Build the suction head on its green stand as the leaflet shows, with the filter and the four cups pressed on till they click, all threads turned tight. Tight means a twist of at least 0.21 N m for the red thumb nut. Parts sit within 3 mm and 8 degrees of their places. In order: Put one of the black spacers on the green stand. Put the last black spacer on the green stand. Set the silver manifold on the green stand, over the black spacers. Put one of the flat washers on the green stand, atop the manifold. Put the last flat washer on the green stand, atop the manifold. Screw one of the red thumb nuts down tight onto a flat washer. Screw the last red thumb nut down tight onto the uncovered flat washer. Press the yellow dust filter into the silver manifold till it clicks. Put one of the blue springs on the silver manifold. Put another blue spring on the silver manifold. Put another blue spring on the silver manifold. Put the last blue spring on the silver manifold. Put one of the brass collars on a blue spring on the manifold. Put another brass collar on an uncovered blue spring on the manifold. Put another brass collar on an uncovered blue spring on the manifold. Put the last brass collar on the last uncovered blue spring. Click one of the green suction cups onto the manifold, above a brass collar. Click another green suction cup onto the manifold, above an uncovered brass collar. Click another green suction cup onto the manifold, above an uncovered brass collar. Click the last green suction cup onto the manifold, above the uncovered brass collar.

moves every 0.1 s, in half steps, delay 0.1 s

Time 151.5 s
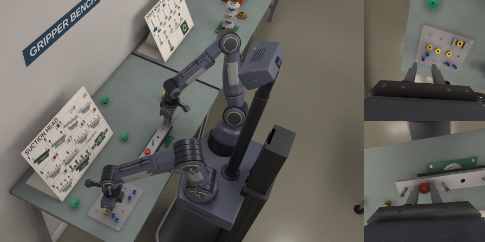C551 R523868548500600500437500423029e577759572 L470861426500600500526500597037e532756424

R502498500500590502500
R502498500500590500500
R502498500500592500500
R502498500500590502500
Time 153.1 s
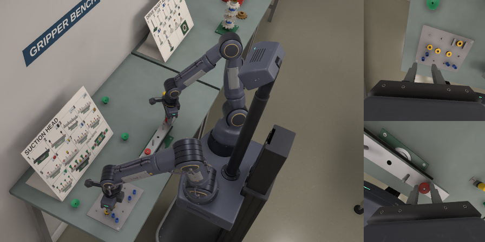C551 R523868547500600500482500598028e577755561 L470861426500600500526500597037e532756424

R502496500502552502500
R502496500500552500500
R502496500500552500500
R502496500500552500500e501496482
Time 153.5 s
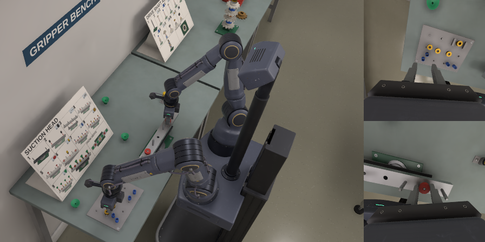C551 R523868547500600500517500599028e577754559 L470861426500600500526500597037e532756424

R502496500500552502500
R502496500500554502500
R502496500500552500500
R502496500500552500500
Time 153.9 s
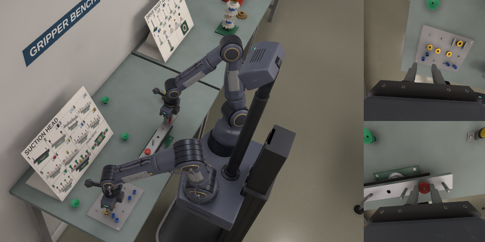C551 R523868547500600500558500581028e577754555 L470861426500600500526500597037e533756424

R502496500500554500500
R502496500500554500500
R502496500500554502500
R502496500500552502500
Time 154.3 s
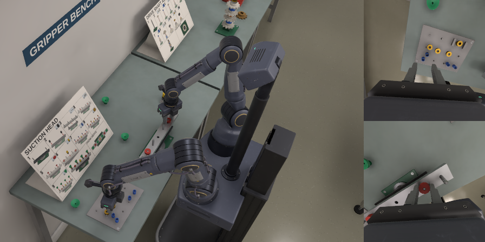C551 R523868547500600500586500551028e577753552 L470861426500600500526500597037e533756424

R502496500500552500500
R502496500500552500500
R502496500500552500500
R502496500500552502500
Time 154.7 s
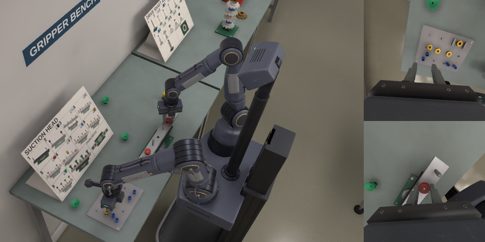C551 R523868547500600500598500519028e577753549 L470861426500600500526500597037e533756424

R502496500500554502500
R502498500500554500500
R502498502500552500500
R502498502500552500500
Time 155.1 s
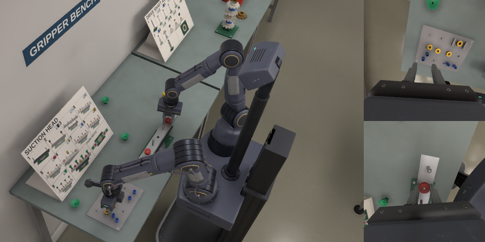C551 R523868547500600500598500479027e577753546 L470861426500600500526500597037e533756424

R502498502500554500500
R502500500500496500500
hold
hold
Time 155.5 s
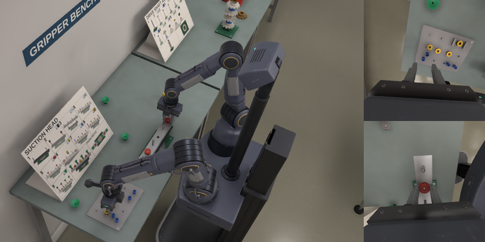C551 R523868547500600500594500465027e576752544 L470861426500600500526500597037e532756424

hold
hold
R502498502500498500511
hold
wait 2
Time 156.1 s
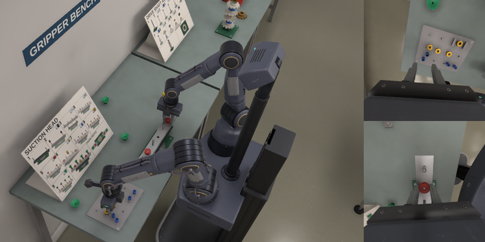C551 R523868547500600500594500465031e576753544 L469861426500600500526500597037e532756424

R504498499500498500500
R504484499500494500500
R503462504500490500500
R502450514500482500500
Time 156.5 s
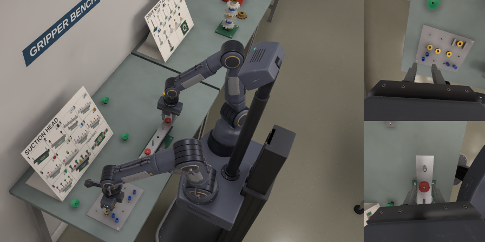C551 R523866547500600500595500468038e578752545 L469861426500600500526500597037e532756424

R500452524500472500500
R499464539500466500500
R497476551500466500500
R497490562500466500500
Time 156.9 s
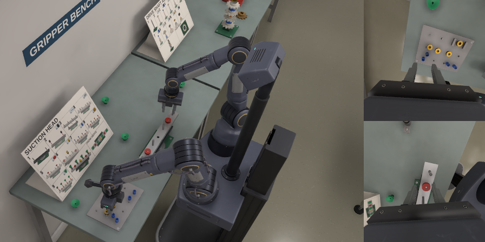C551 R522857554500600500599500489038e585751550 L470861426500600500526500597037e532756424

R496500572500464500500
R496512580500464500500
R494520582500466500500
R495528584500466500500
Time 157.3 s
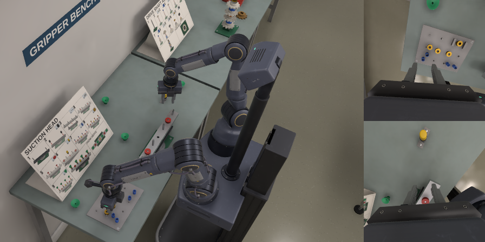C551 R521859573500600500598500519038e582753557 L469861426500600500526500597037e532756424

R497532584500466500500
R496536582500466502500
R496538578502464502500
R494536570502466500500
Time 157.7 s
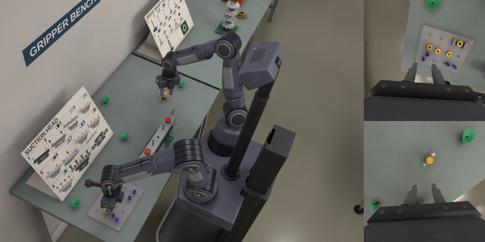C551 R519866589500600499591500541038e575756563 L470861426500600500526500597037e533756424

R497536562500466500500
R499534549500466500500
R498528535500466500500
R500520522500472502500
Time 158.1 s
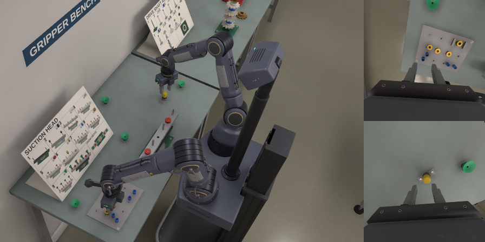C551 R518874602500600499575500566038e567763572 L470861426500600500526500597037e533756424

R502510510500482502500
R500504502500490500500
R500502500500496500500
R502500500
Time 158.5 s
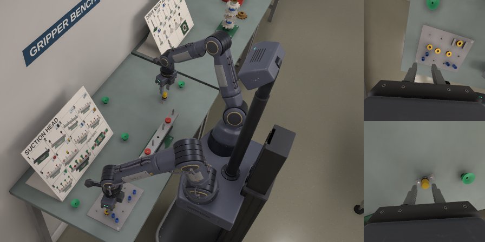C551 R518876603500600499569500573038e567764574 L470861426500600500526500597037e533756424

hold
hold
R504518501
R506538501
R506536501
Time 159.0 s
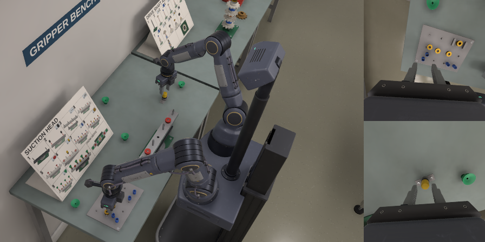C551 R518878603500600499569501573038e566764574 L470861426500600500526500597037e533756424

R504524499
R504514499
R502504500
hold
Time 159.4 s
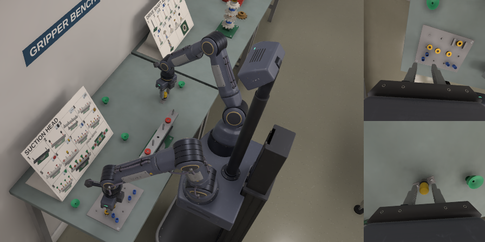C551 R519884603500600499569501573038e563767576 L470861426500600500526500597037e533756424

hold
R502498500502500500462
hold
hold
hold
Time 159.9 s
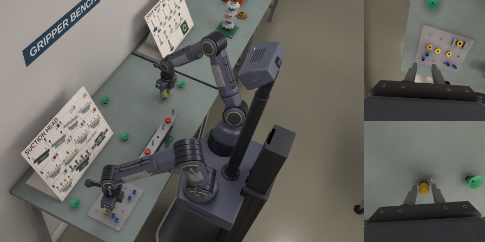C551 R519884603500600500569500573028e563767575 L470861426500600500526500597037e533756424

hold
hold
R502490500
R502472500
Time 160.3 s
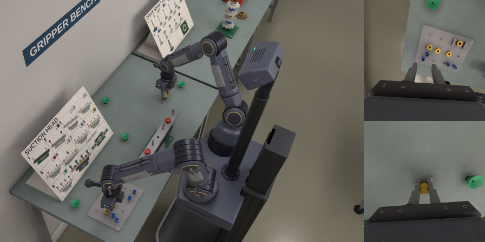C551 R519884603500600500569500573022e563767575 L470861426500600500526500597037e533756424

R500458486
R499458462
R497458438
R496454419
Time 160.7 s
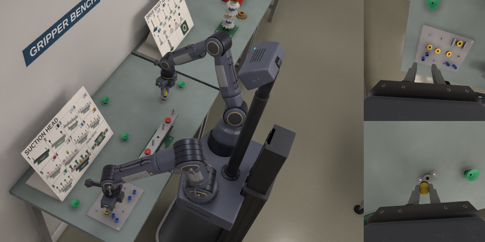C551 R518874596500600500569500573022e569761570 L470861426500600500526500597037e533756424

R494452412
R493454406
R493456404
R495460403
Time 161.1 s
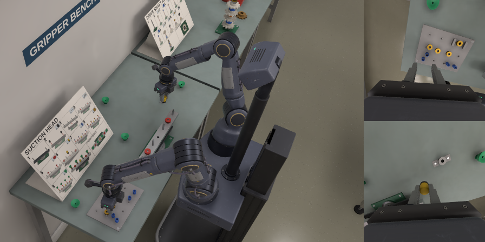C551 R516864575500600501569500573022e575756561 L470861426500600500526500597037e533756424

R495462405
R495464403
R493468402
R493472402
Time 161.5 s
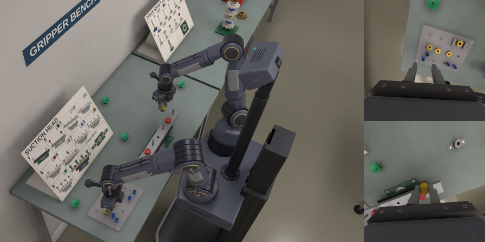C551 R515856554500600501569500573022e579753555 L470861426500600500526500597037e533756424

R494478399
R494486397
R495502405
R496518419
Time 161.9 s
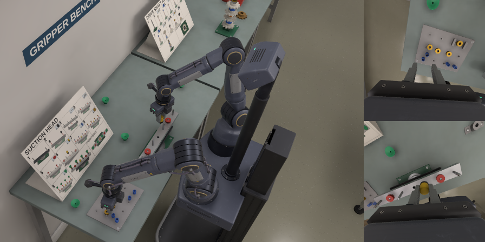C551 R513853534500600501569499573022e578753550 L470861426500600500526500597037e532756424

R498532441
R498540468500500502500
R502532487
R504514497
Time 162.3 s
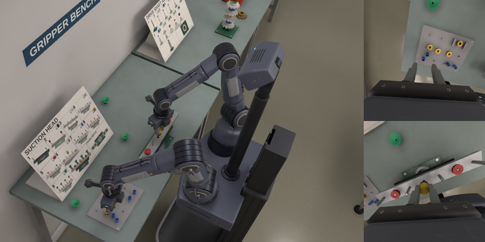C551 R512861523500600501569499573022e571754542 L469861426500600500526500597037e532756424

hold
hold
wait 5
R500500502
R500504502
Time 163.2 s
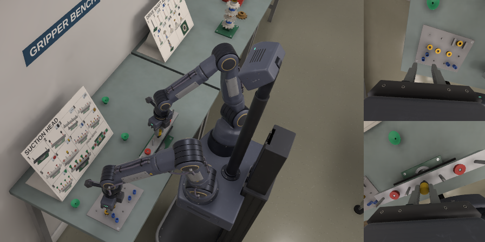C551 R512862523500600501569500573022e570754542 L469861426500600500526500597037e533756424

R500506500
R502508500
R502510502
R502510502
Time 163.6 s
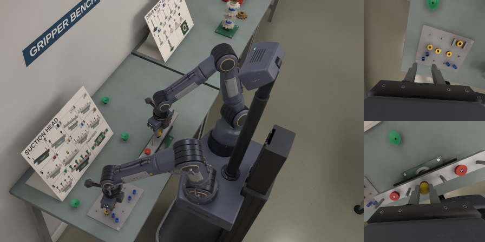C551 R512864523500600501569500573022e569755541 L469861426500600500526500597037e532756424

R502510502e494502491
R502510500
R502510500
R502510500
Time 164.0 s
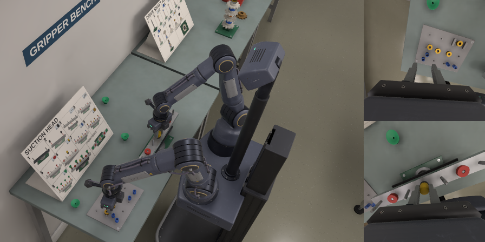C551 R512866523500600501569499573022e568755540 L469861426500600500526500597037e532756424

R502510500
R502514500
R502518500
R502498500
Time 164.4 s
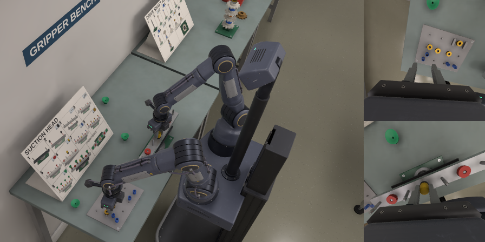C551 R512867523500600501569499573022e567755540 L470861426500600500526500597037e532756424

hold
hold
hold
hold
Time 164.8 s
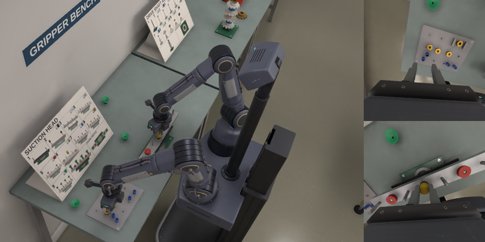C551 R512867523500600500569500573022e567755540 L469861426500600500526500597037e532756424

hold
R502496500
hold
hold
R502494498500500500530 L502498500500500500485
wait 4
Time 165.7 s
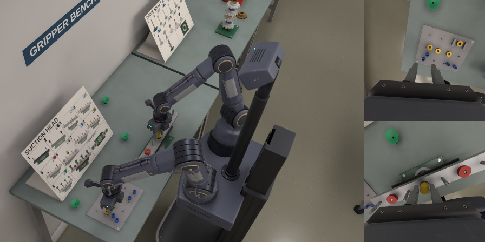C551 R512866523500600500569500573044e568755540 L469861426500600500526500597022e532756424

R503500504
hold
R502500502
R502486500 L505510503
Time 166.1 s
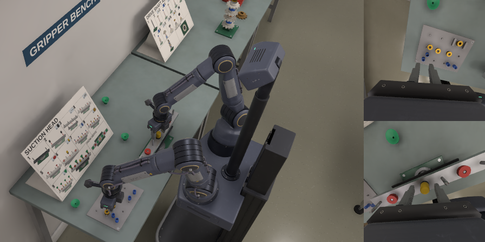C551 R512866523500600500569500573052e567755540 L469861426500600500526500597022e532756424

R502464502 L503530508500498500500
R504454509500498500500 L502554510500496500500
R506464521 L502572512
R508476543500496500500 L502568512500498502500
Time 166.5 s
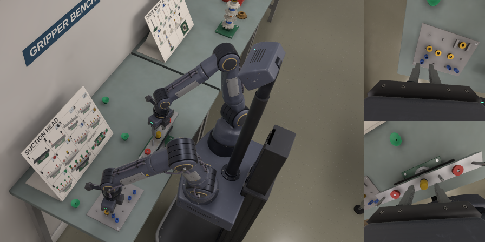C551 R512859525500600500568500573052e573754543 L469873428501600500524500597022e524758426

R513484573 L504554509500496502500
R517492595500496500500 L505530505
R518496602500496500500 L504512501
R517498605500496500500
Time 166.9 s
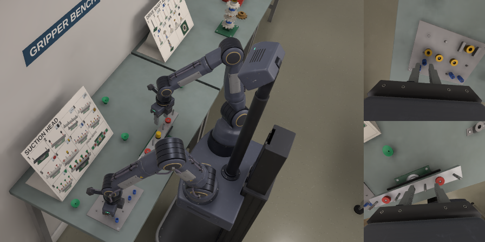C551 R514856544500600500566500575052e578753552 L470881429500600500522500598022e518761427

R517502605
R516502601500498500500
R516502603500496500500
R517504605
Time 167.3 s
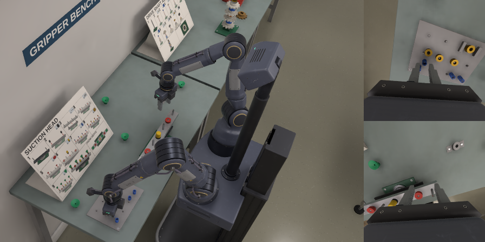C551 R518857567500600500564500577052e582754560 L470881429500600500522500598022e518761427

R516504603502498500500
R518504602502498500500
R517504605500498500500
R516504603500498500500
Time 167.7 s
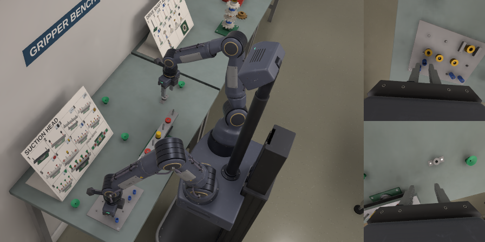C551 R521858590500600500562500578052e581756566 L470881429500600500522500598022e519761427

R516506603502496500500
R516506601
R516506601500498500500
R516506601500496500500
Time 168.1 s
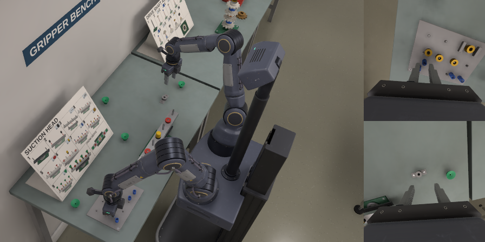C551 R524860613500600500561500580052e577759573 L470881429500600500522500598022e519761427

R516506601
R513506585500496502500
R512504565
R507502537502496500500 L502498500
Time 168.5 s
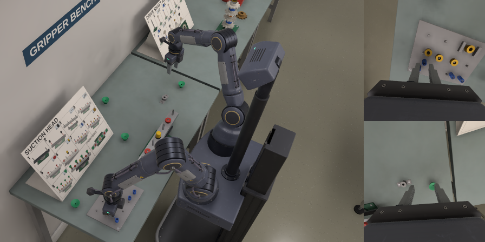C551 R527861630500600499558501581052e574764579 L470881429500600500522500597022e519761427

R502500514
hold
R502498500
hold
L500506500
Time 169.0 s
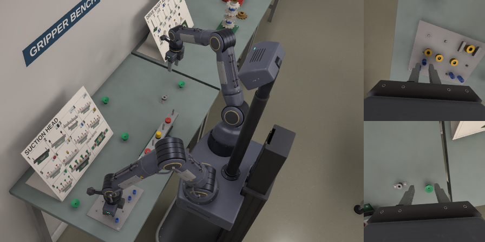C551 R527861634500600500557500582052e573766581 L470881429500600500522500598022e519761427

L500520500
L500528500
L502524500
L502512498
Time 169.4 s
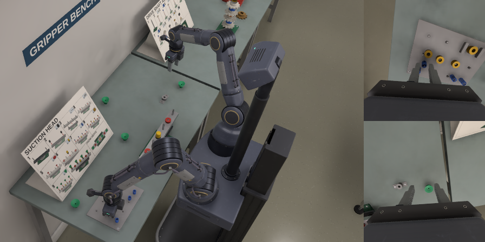C551 R527861634500600500557500582052e573766581 L469885429500600500522500597022e515762428

L502504500
hold
hold
hold
